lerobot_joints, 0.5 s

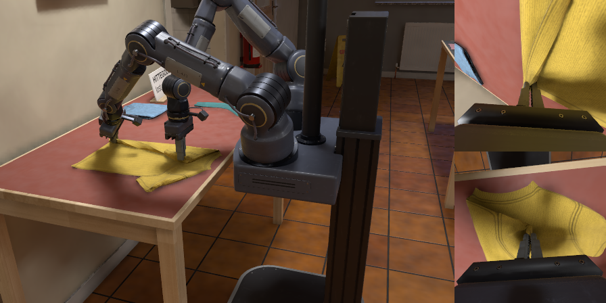R joints -38 56 -2 104 -26 35 60, 372 49 828, 0 0 -100, 1 100 0, 3. L joints -10 69 0 66 15 22 -1, 672 -27 828, 37 -47 -80, 0 87 -50, 4. Torso joints 522. Base. Camera -196 1183 1364, 31 -87 -38, -94 -33 -2
{"right_j1.pos": -38.1, "right_j2.pos": 56.1, "right_j3.pos": -2.2, "right_j4.pos": 104.4, "right_j5.pos": -25.6, "right_j6.pos": 34.5, "right_j7.pos": 60.1, "right_grip.pos": 3, "left_j1.pos": -10.2, "left_j2.pos": 69.4, "left_j3.pos": 0.0, "left_j4.pos": 66.1, "left_j5.pos": 14.9, "left_j6.pos": 21.7, "left_j7.pos": -0.9, "left_grip.pos": 3, "t1.pos": 522.0, "forward.pos": 0.0, "left.pos": 0.0, "turn_left.pos": 0.0}

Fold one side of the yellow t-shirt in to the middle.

{"right_j1.pos": -37.5, "right_j2.pos": 55.8, "right_j3.pos": -2.5, "right_j4.pos": 105.3, "right_j5.pos": -25.9, "right_j6.pos": 33.7, "right_j7.pos": 59.6, "right_grip.pos": 4, "left_j1.pos": -10.7, "left_j2.pos": 70.0, "left_j3.pos": -0.2, "left_j4.pos": 65.6, "left_j5.pos": 15.0, "left_j6.pos": 21.5, "left_j7.pos": -0.6, "left_grip.pos": 5, "t1.pos": 522.0, "forward.pos": 0.0, "left.pos": 0.0, "turn_left.pos": 0.0}
